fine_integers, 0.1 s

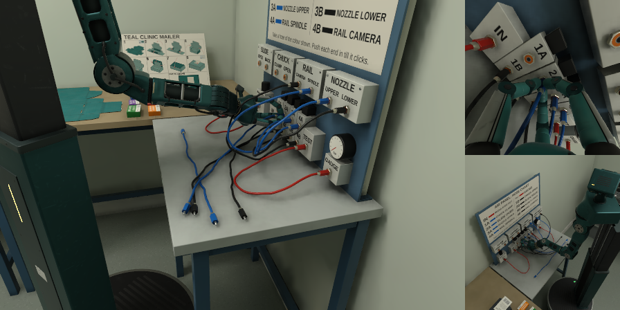R 501 -279 107, 77 -61 -22, -45 -75 49, 6, tips 0 -11 151, 9 5 151, -11 6 152. Base. Camera -360 -697 444, 73 50 -46, 57 -82 2
50142,-27935,10733,20114,-1442,13397,577,0,-1148,15130,857,494,15117,-1055,609,15182,0,0,0

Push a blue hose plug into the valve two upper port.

50281,-28038,10732,20076,-1439,13394,3946,0,1996,12888,-2808,-1585,11503,2728,-1681,11443,13,0,-1
